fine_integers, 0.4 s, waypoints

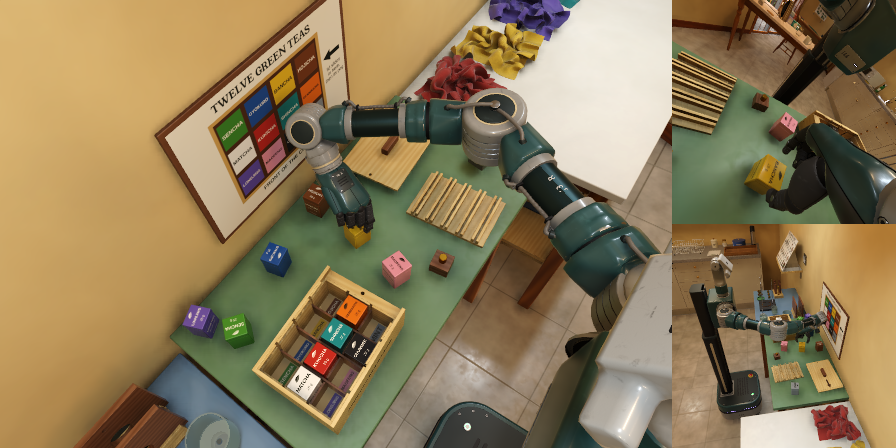R 536 -214 87, -2 2 -100, -95 32 2, 36, tips 15 11 125, 15 82 126, 6 44 74, -10 40 66, -21 39 59. Base. Camera 220 189 887, 36 -39 -85, -82 -57 -9
53648,-21450,8714,18287,-25488,-404,3644,1475,1139,12462,1519,8189,12570,600,4377,7426,-996,4009,6592,-2108,3935,5929,0,0,0

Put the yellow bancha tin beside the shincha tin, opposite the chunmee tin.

53589,-21452,7013,18289,-25486,-400,3686,1475,1244,12462,1521,8092,12569,597,4378,7436,-999,4011,6608,-2162,3944,5911,-7,-19,1
